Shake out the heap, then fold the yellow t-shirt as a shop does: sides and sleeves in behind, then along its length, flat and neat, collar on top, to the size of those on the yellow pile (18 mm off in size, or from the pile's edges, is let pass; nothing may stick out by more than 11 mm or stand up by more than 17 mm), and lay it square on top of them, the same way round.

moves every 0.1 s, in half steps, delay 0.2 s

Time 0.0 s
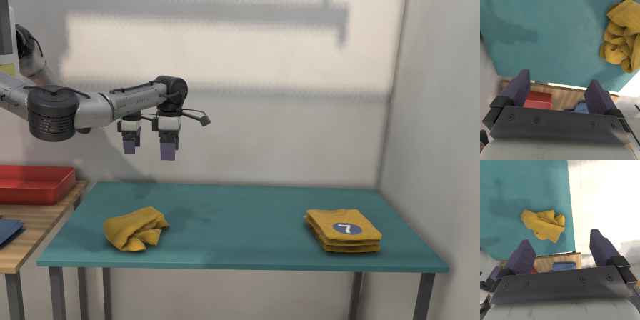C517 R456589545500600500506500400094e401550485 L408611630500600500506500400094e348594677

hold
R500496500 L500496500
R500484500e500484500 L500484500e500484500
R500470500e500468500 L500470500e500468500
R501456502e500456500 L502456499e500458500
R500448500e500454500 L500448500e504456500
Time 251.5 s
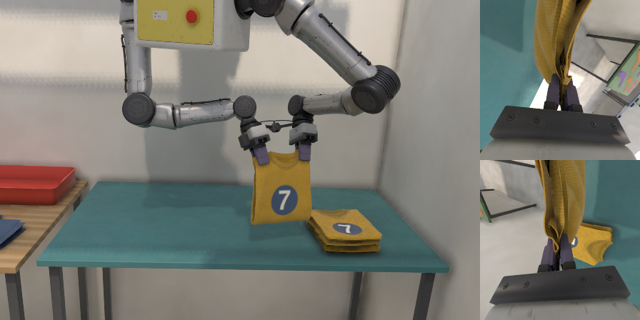C517 R558600585503587451463547580007e594535540 L525600570535587465536453420008e427566587

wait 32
Le501502509
Le502510529
Le504516552
Le506516560
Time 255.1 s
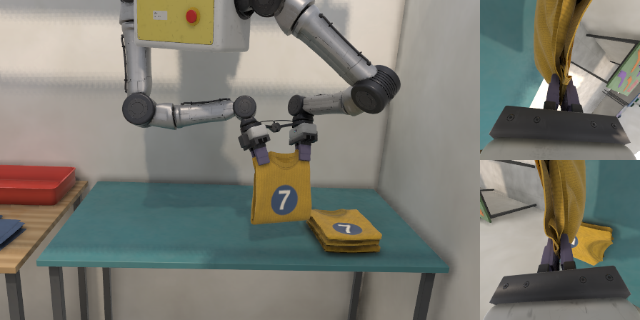C517 R558600585503587451463547580007e594535540 L525600570535587465537453420008e427567590

Le506510548
hold
hold
hold
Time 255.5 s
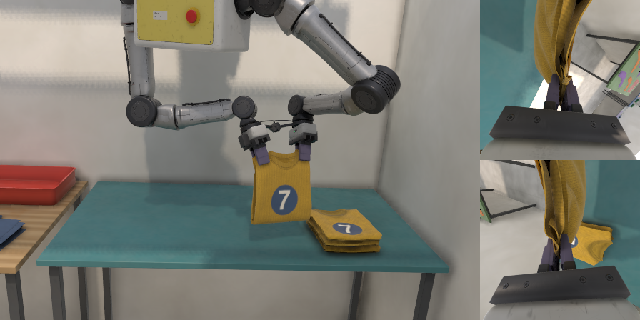C517 R558600586503587451463547580007e594535540 L525600571535587465537453419008e428569599

hold
B500499499
B504492496
B511482490
B519471482
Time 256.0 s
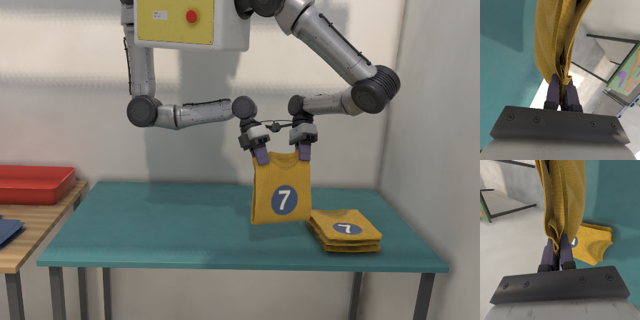C517 R558601585503587451464547580007e595535540 L525601570535587465536453419008e429569599

B525461476
B530454472
B535450469
B538448467
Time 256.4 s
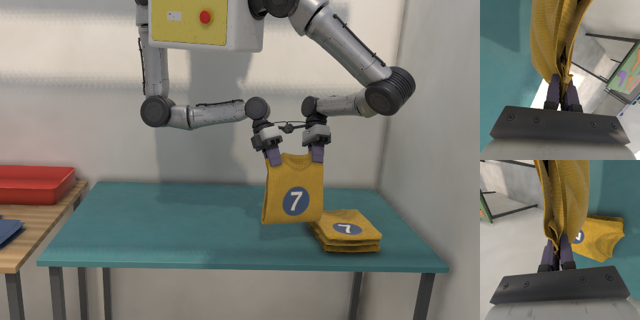C517 R577600580500587451469547583007e610535533 L542600567533587463531453417008e448569602

B539448467
B539452469
B536458472
B531465476
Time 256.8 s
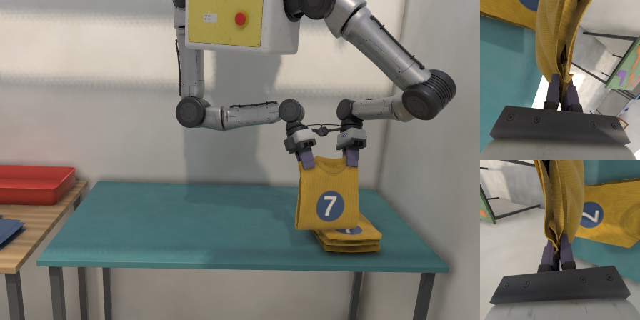C517 R604600573495587451477547585007e632535523 L568600564529587460523453415008e478569607

B524473481
B516483487
B507493494
hold
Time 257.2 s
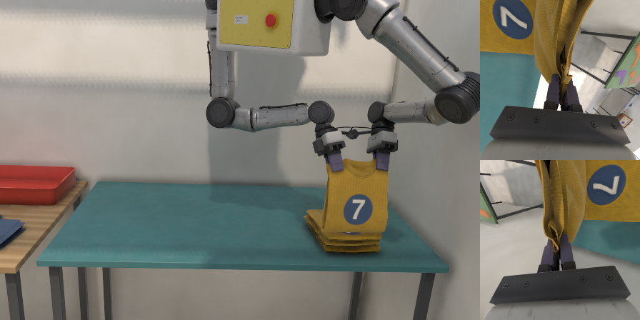C517 R620600569492587451482547586007e644535517 L584600561527587458518453414008e495569610

R496502500
hold
hold
hold
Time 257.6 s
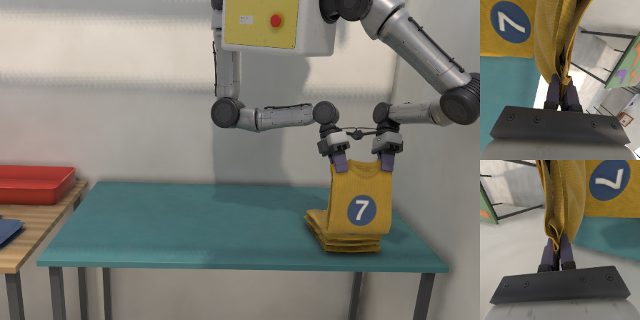C517 R619600569492587451482547586007e644535517 L583600561526587458518453413008e496569610

hold
hold
hold
hold
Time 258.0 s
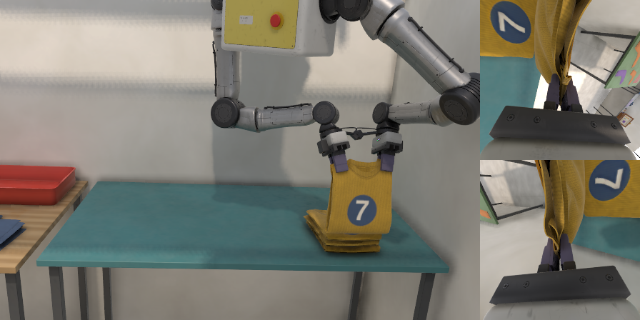C517 R619600569492587451482547586007e644535517 L583600561526587458518453414008e496569610

hold
hold
hold
hold
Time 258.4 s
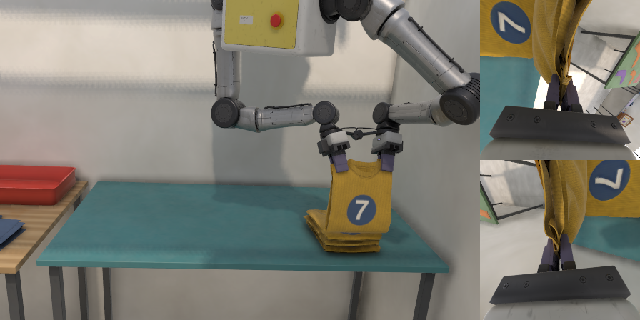C517 R619600569492587451482547586007e644535517 L583600561526587458518453414008e496569610

hold
hold
hold
hold
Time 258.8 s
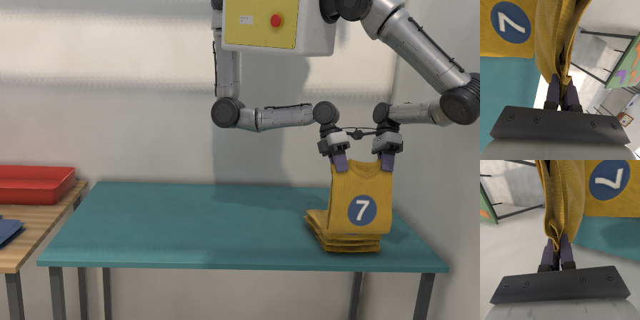C517 R619600569492587451482547586007e645535517 L583600561526587458518453414008e496569610

hold
R499508506497500499500 L499508506497500499500
R500516512 L500516512
R498520515494500499500 L498520515494500499500
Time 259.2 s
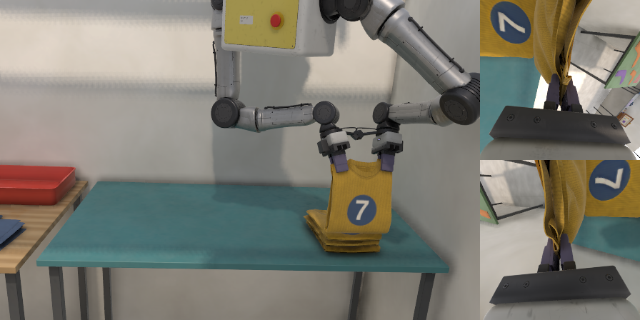C517 R619601569492587451482548586007e644535517 L583601562526587458518453414008e495569611

R499520514 L501520513494500499500
R499520514494500499500 L498522513494500499500
R501520513 L498520513494500499500
R498518515494500499500 L498518515494500499500
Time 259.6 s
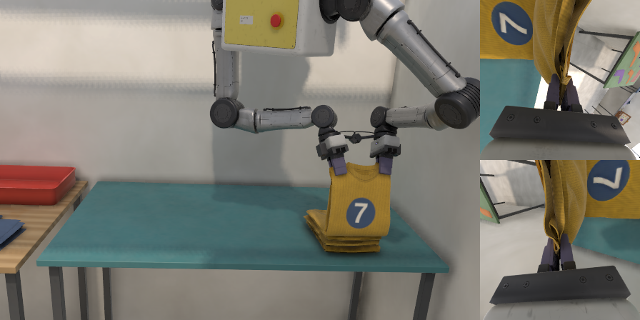C517 R619605572493585448482550584007e643540522 L583605565527585455518450415008e494570614

R496518517493500497500 L497518518493500500500
R496518521493500497500 L496518521492502498500
R496518521493500500500e499514533 L496518521492500498500
R496518521493502500500e504510537 L496518521492500498500
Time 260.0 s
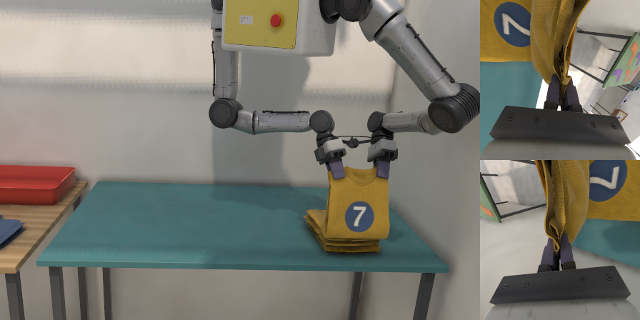C517 R618609575494583445483554583007e641544527 L583609568527583452517446417008e493570617

R498518520493500497500e503510536 L495518519493500497500
R495518519493500497500e499510536 L495518519493500497500
R494516518492500498500e499508533 L496516517493500500500
R498510513 L498512513
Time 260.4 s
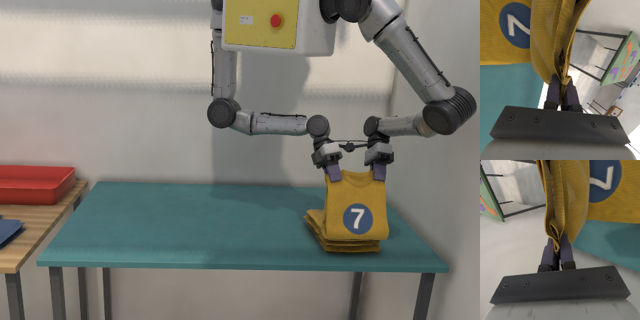C517 R618613579495580441483558580007e641546535 L582613572529580447516442420008e491571621

hold
hold
hold
hold
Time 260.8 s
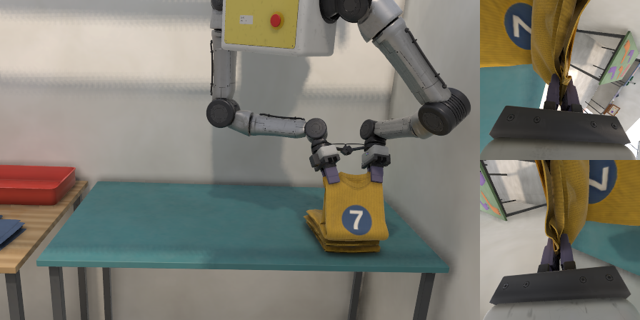C517 R617615581495579438484560578007e641547538 L582615574529579446516440422008e490571623

hold
hold
L499500498
hold
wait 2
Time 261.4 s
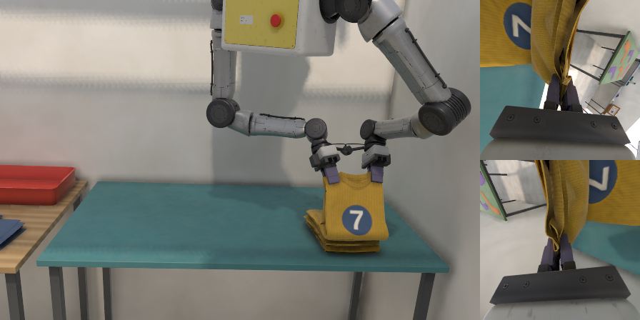C517 R617615581495579438484560578007e641547537 L582615574529579446516440422008e490571622

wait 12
R498504508497500499500 L498504508494500499500
R497510518493500500500e501506532 L496508517492500498500
R494512525492500498500e503506543 L494512525492500498500
R496510524492500498500e502506541 L496512524492500498500
R495512519492500498500e498506539 L496512521492500498500
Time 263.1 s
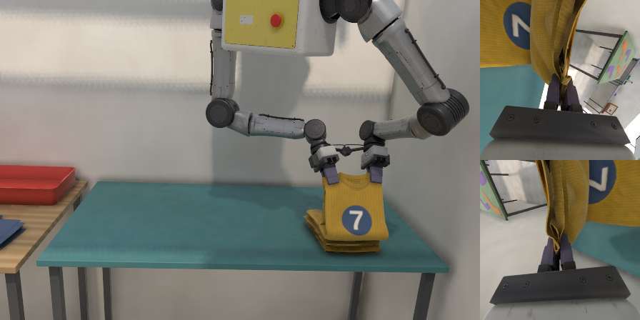C517 R617616585496576436484563576007e641548543 L581616577529576442516437424008e489571625

R496512521492502498500e496506540 L495512522492502498500
R495510522492502498500e496504540 L496512524491502496500
R495512522492500498500e496504543 L496512524492500498500
R496514521490500499500e496506543 L496512521490500499500
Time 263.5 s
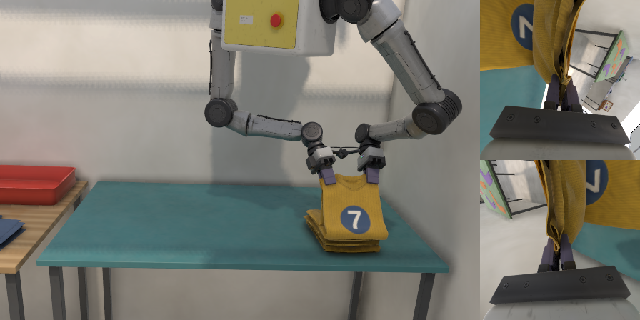C517 R616619589496573431486568572007e641549551 L580619581530572438514432428008e488571630

R498516520490500499500e493506542 L495514519489500497500
R496516521492500498500e491506543 L496518521489500497500
R496518521491500496500e489504544 L495518519490500499500
R495518519489500497500e488504545 L496516521492500498500
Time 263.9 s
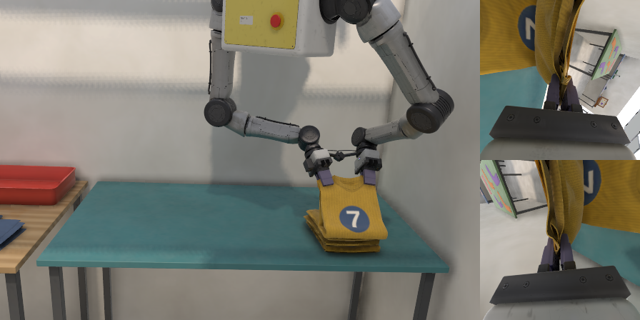C517 R615621593497568427486572568007e639550560 L579621585531568434513428432008e487571634

R496516521490500499500e485502544 L496516521492500498500
R496516521492500498500e484502543 L496518521490500499500
R496516521492500498500e484502543 L495518519489500497500
R497518518492500498500e482504544 L494518518489500497500
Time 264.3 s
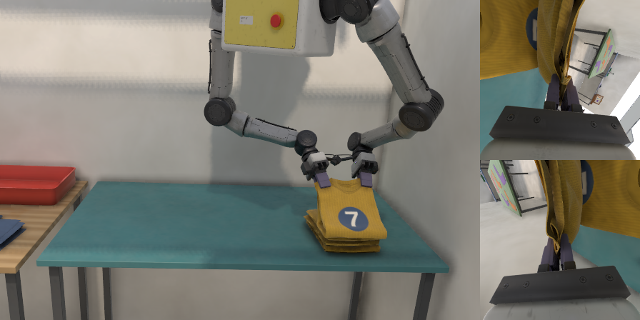C517 R614626598498563422487577562007e636551569 L578625590532562429513423438008e487571637

R496520517489500497500e479504543 L496520517492500498500
R498520515489500497500e475504543 L498520515492500498500
R498520515492500498500e474504542 L498520515490500499500
R498520515492500498500 L498520515489500497500
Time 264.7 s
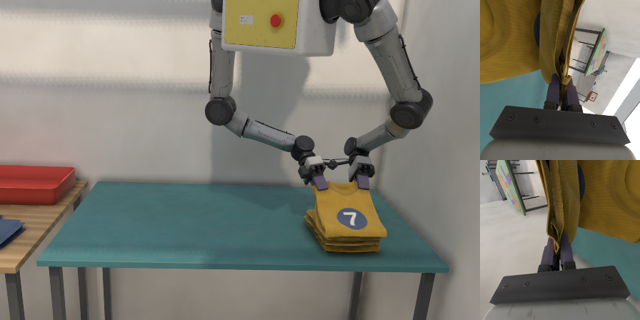C517 R613629601498557418488581557007e632552579 L578629593533558425512419442008e488571639

R496520517492500498500 L498520515489500497500
R496520517492500498500 L498520515490500499500
R497520514492498498500 L497518514492500498500
R498512508494498499500 L498512508
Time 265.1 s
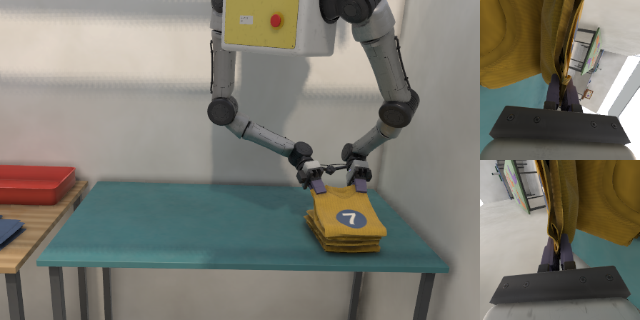C517 R613633604499552415489585552007e624553587 L577633597534551421510415449008e490571639

R498504504497500499500
hold
hold
hold
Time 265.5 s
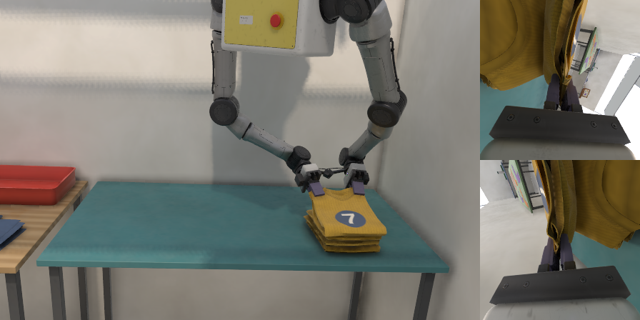C517 R612636606500549413490587549007e620554590 L577636598534549420510413451008e491571639

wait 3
R500498500
L500498500
Re513506494 Le494510509
Re522514489 Le489518509
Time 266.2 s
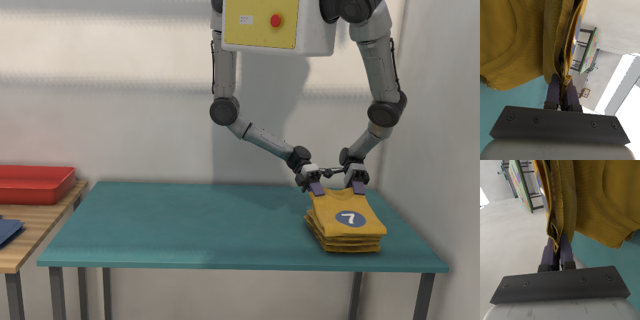C517 R612635606500549413490586549007e621554590 L577635598534549420510413451008e491571639

Re527518486 Le486526508
Re528520485 Le485528507
Re529524482 L500498500e484532508
Re529528482 Le482536509
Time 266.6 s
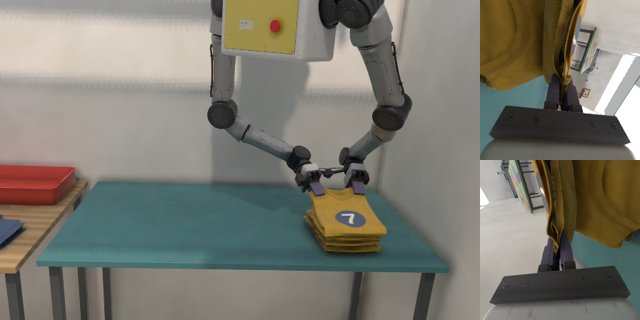C517 R612636606500550413490586549007e626557587 L577635598534549420510413451008e488576641

R500498500e529528482 Le483540510
Re527530483 Le485540509
Re527528486 Le486540508
Re529524494 Le488540507
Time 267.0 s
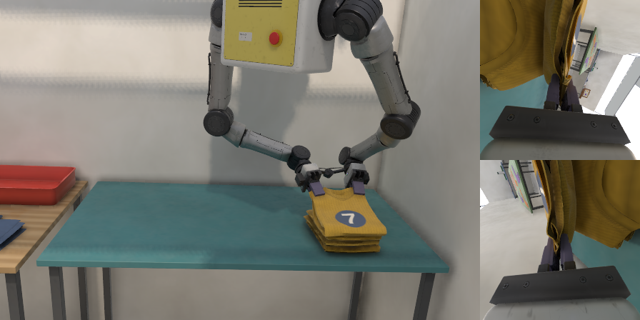C517 R613635606500550413490586549007e632563583 L577635598534549420510414451008e485584643

Re529516498 L500500500e490538506
Re525512503 Le491534505
R500500500e521510504 Le494528506
R500502500e515510502 Le496524505
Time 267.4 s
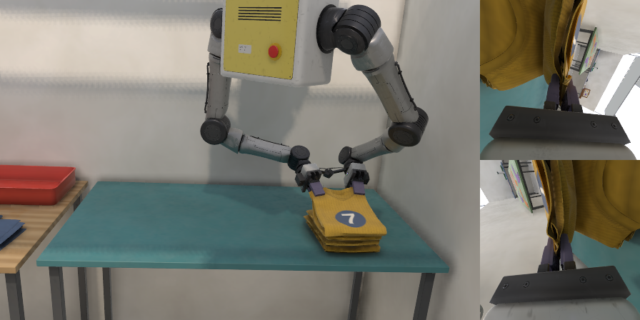C517 R613635606500550413490586549007e638567583 L577635598534549420510414451008e482592644

Re511508503 Le498518504
L500502500
hold
hold
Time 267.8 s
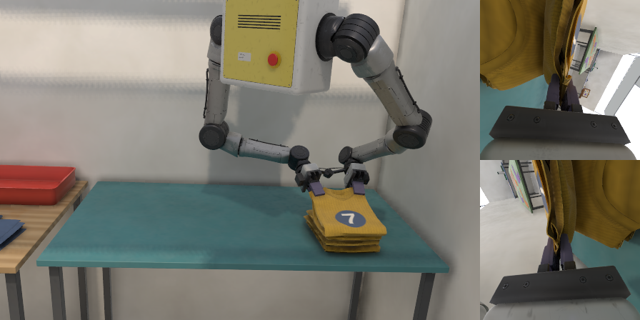C517 R612635606500550413490586549007e641569583 L577635598534549420510413451008e482596645

hold
hold
R499508503496500500500 L500506504496500500500
R498514508493500500500e490502525 L501512509493500500500
R496516512492500498500e487500532 L498514513492500498500
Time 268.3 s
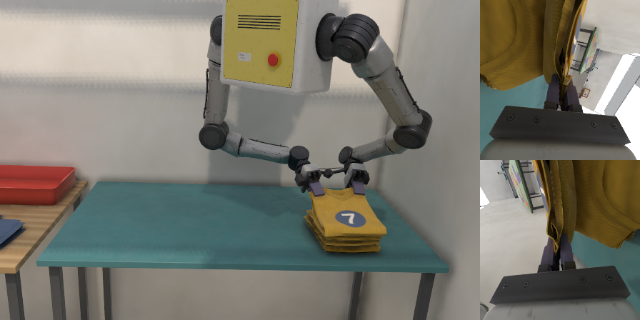C517 R613636606500549413490587548007e640569583 L577636598534548419510413452008e482595645

R497514511493500497500e487498532 L497514511492500498500
R498514508493500497500e482498528 L496516509492500498500
R498514508493500497500e480500529 L498516508492500498500
R497516511493500500500e477502528 L499514510494500499500
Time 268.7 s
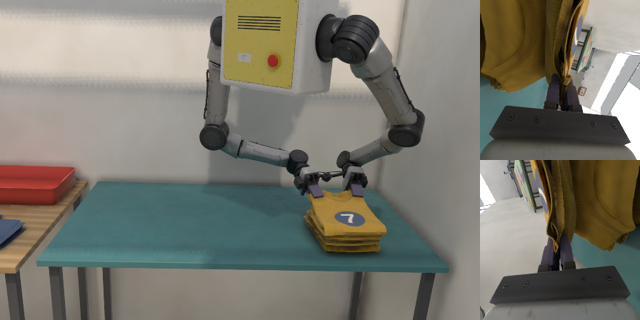C517 R612639608500544410491590544007e637569590 L576639601535543417509410457008e482596646

R497516511493500500500e476504529 L497514511494500499500
R497516511492498498500e473504528 L498514508492500498500
R498516508491498496500e469504530 L498516508489500497500
R498516508492500498500e467506527 L499516510490498499500
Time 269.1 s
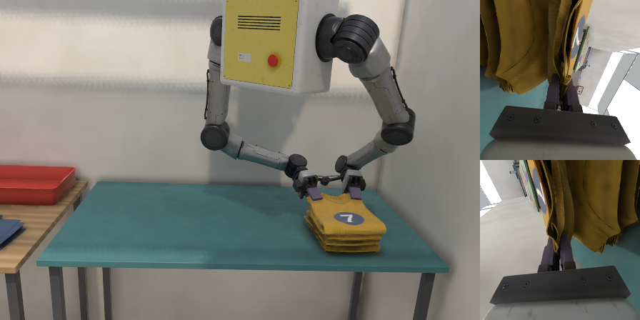C517 R611643610501538408492592538007e632569596 L576643603535538414507408462008e483596646

R498514508490500499500e465506526 L499516510490498499500
R498514508490500499500e460508527 L498516508492500498500
R498514508492500498500e462508526 L497514507492500498500
L500508504494500499500
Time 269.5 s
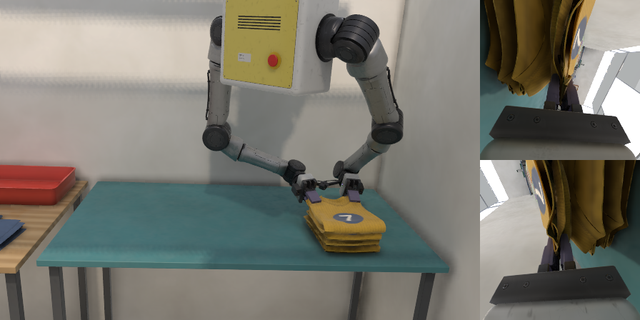C517 R611646612501532405493595532007e624571602 L575646605536532412507405468008e485596645

hold
R503500501499500498500
hold
R498500501
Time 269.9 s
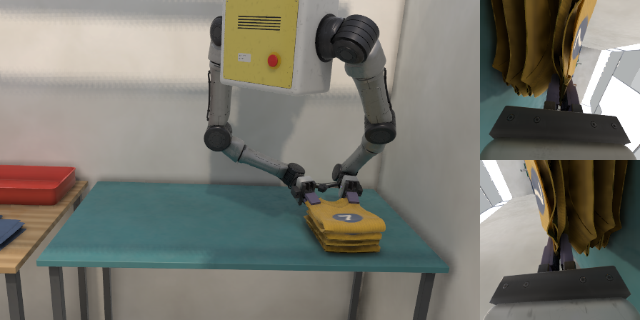C517 R611647612502531405494595530007e621571604 L576647605536530412506405470008e486596645

hold
hold
hold
L499502503
hold
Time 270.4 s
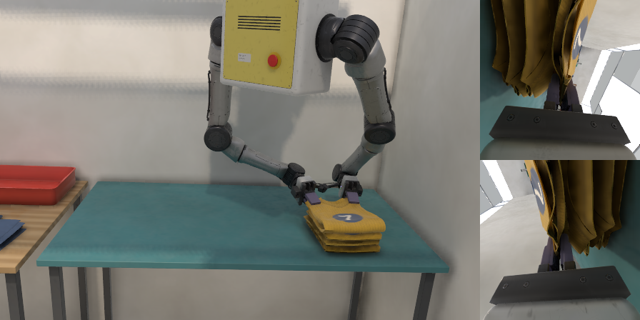C517 R611647613502530405494595530007e621571604 L576647605536530412506405470008e486596645

hold
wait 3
R500500500500500500524 L501498497500502500523
R502498499 L500498496
hold
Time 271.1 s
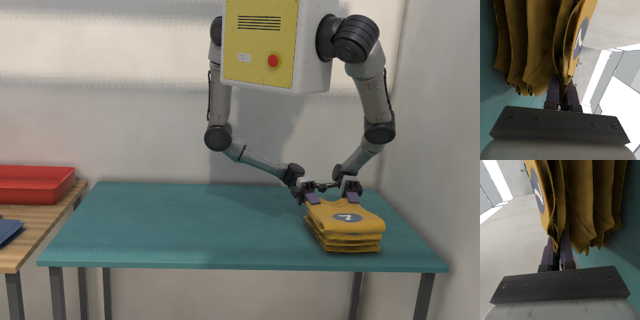C517 R611647613502531405494595530007e621571604 L576647605536531412506405470008e486596645

hold
hold
hold
L498502501
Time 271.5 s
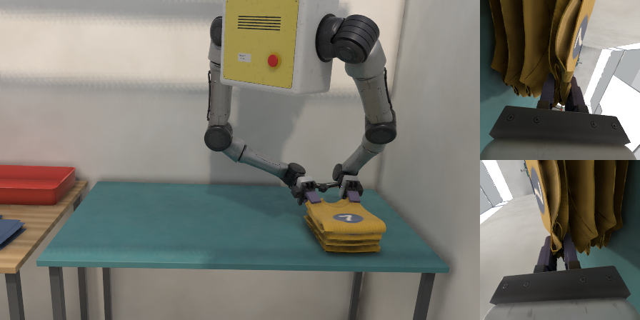C517 R611647612502531405494595530024e622571604 L576646605535530411506405470028e486596645

L498500501
R501500506501500502500 L494500506
R503500512 L492500510
R504500518503500501500 L491500515503500501500
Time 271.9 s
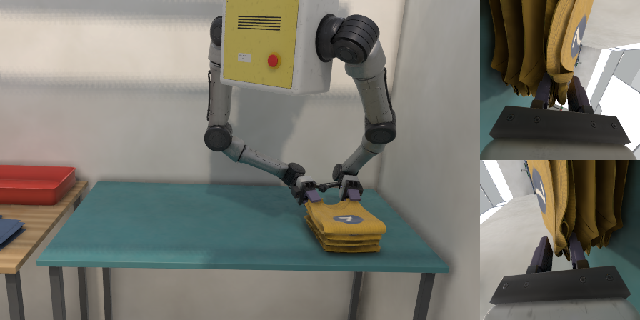C517 R611646613502530405494595530030e621571604 L575646605535530412506405470030e485596645

R507500519 L491500515
R508502516503500501500 L489500513503500501500
R505502516503500501500 L489500513
R506500517504500500500 L489500513503500501500
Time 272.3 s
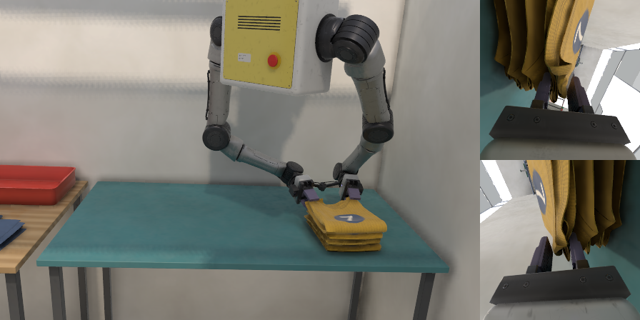C517 R612646616501531405493595531030e619571606 L573646608535532412506405469031e483596647

R506500517504500500500 L489500513503500501500
R507500519506500501500 L489498516504500500500
R506498522506500501500 L486498520506500501500
R508496525506500501500 L485496521506500501500
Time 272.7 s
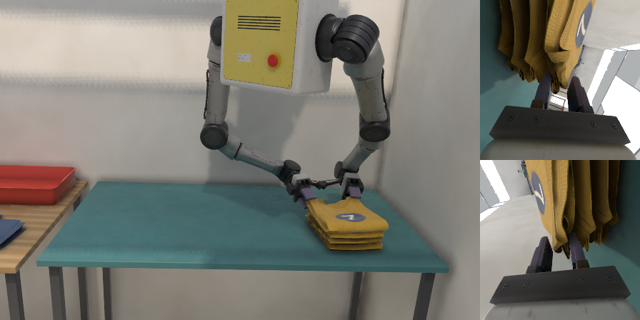C517 R614646619501534406493594534030e617570608 L571646611535533413507406467031e481595648

R508496525506500501500 L486496520506500501500
R507498524506498501500 L485498518506500501500
R506498522506498501500 L485498518506500501500
R504498514506500501500 L489498513
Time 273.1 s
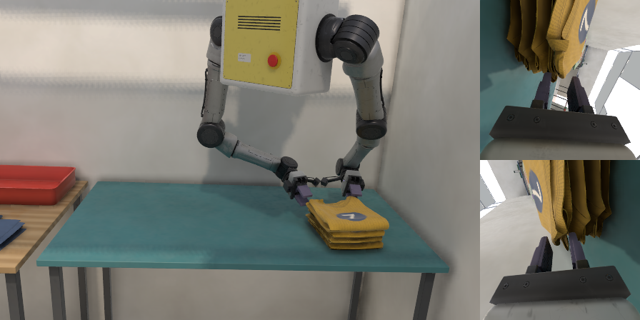C517 R615646624501538407492592537031e614569611 L568646615535538414508408463031e477594651

hold
L502500499500500500500
hold
R500500500 L500500500
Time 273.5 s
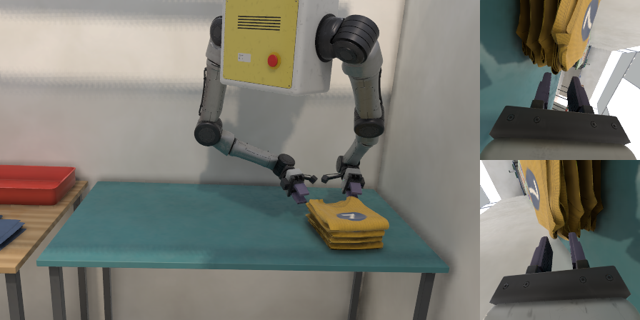C517 R616645627501540408492591540031e615568612 L566645617535539415508408461031e476594652

hold
R506496501 L497496499503500501500
R511488507504500500500 L489488502507500500500
R516482511508500502500 L484482505510500501500
